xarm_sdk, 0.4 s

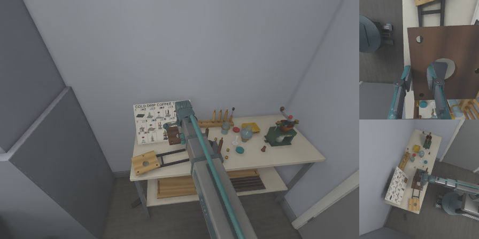R 676 71 234, -1 0 -100, 99 10 -1, 29. Camera 40 161 921, 76 -9 -64, -11 -99 0
arm.set_servo_cartesian([676.2, 70.5, 234.0, -179.7, 0.1, 96.0])
arm.set_gripper_position(254)

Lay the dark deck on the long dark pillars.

arm.set_servo_cartesian([690.1, -20.8, 284.0, -179.6, 0.0, 94.6])
arm.set_gripper_position(183)
